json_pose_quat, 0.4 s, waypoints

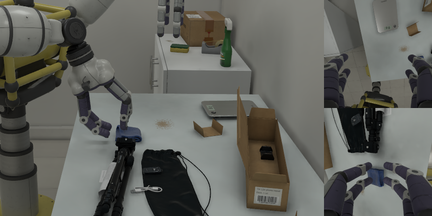R 644 -275 71, 39 17 -91, -84 -35 -42, 39, tips 29 -32 235, 29 32 234, -29 31 235, -29 -32 234. L 648 188 324, 0 0 -100, 30 -95 0, 202, tips 29 117 235, 29 -117 235, -29 -117 235, -29 117 235. Camera 1399 -1693 724, -36 87 -35, 92 39 3
{"right": {"position": [0.644, -0.275, 0.071], "rotation": [0.182, -0.813, 0.540, -0.118], "gripper": 0.039, "thumb": [0.029, -0.032, 0.235], "index": [0.029, 0.032, 0.234], "middle": [-0.029, 0.031, 0.235], "ring": [-0.029, -0.032, 0.234]}, "left": {"position": [0.648, 0.188, 0.324], "rotation": [0.001, -0.988, -0.154, 0.000], "gripper": 0.202, "thumb": [0.029, 0.117, 0.235], "index": [0.029, -0.117, 0.235], "middle": [-0.029, -0.117, 0.235], "ring": [-0.029, 0.117, 0.235]}}

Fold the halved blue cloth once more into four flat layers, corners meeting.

{"right": {"position": [0.635, -0.205, 0.088], "rotation": [0.002, -0.833, 0.553, -0.001], "gripper": 0.040, "thumb": [0.029, -0.033, 0.235], "index": [0.029, 0.033, 0.234], "middle": [-0.029, 0.032, 0.234], "ring": [-0.029, -0.033, 0.234]}, "left": {"position": [0.648, 0.188, 0.323], "rotation": [-0.001, -0.988, -0.154, 0.000]}}
